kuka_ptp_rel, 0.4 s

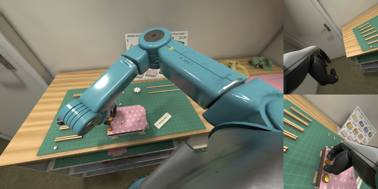R joints 107 11 -108 115 71 -105 152, 435 -74 57, 0 0 -100, 67 -74 0, 26, tips 15 26 125, 24 67 125, 7 67 126. L joints 69 110 -24 125 105 -78 26, 362 417 307, 0 0 -100, -100 0 0, 13, tips 17 -27 107, 17 -67 108, 6 -44 74. Torso joints 237. Base. Head -37 47. Camera 161 -48 470, 54 -41 -73, -60 -80 0

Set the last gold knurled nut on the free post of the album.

R: PTP_REL {A1 1.07, A2 0.39, A3 1.40, A4 0.51, A5 1.35, A6 -0.95, A7 -0.52}
R: GRIP(26.1)
R: SET_index({index_x -1.0, index_y -0.1, index_z 0.0})
